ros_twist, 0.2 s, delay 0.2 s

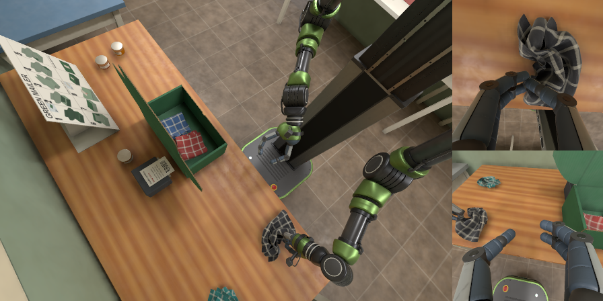R 368 -31 202, 81 14 -56, 22 -97 6, 40, tips 0 -29 145, 12 28 146, -12 28 146. L 469 288 51, 4 -2 -100, 0 -100 2, 0, tips 0 5 142, 12 -6 145, -12 -7 145. Base. Camera 705 8 934, -28 -19 -94, -79 60 12

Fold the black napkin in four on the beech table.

right_twist: {linear: {x: 0.000, y: 0.000, z: 0.000}, angular: {x: 0.00, y: 0.00, z: 0.00}}
right_gripper: {position: 0.040}
right_thumb: {thumb_x: 0.000, thumb_y: 0.000, thumb_z: 0.000}
right_index: {index_x: 0.000, index_y: 0.000, index_z: 0.000}
right_middle: {middle_x: 0.000, middle_y: 0.000, middle_z: 0.000}
left_twist: {linear: {x: 0.019, y: -0.038, z: 0.149}, angular: {x: -0.05, y: -0.18, z: 0.00}}
left_gripper: {position: 0.000}
left_thumb: {thumb_x: 0.000, thumb_y: 0.000, thumb_z: 0.000}
left_index: {index_x: 0.000, index_y: 0.000, index_z: 0.000}
left_middle: {middle_x: 0.000, middle_y: 0.000, middle_z: 0.000}
cmd_vel: {linear: {x: 0.000, y: 0.000}, angular: {z: 0.00}}
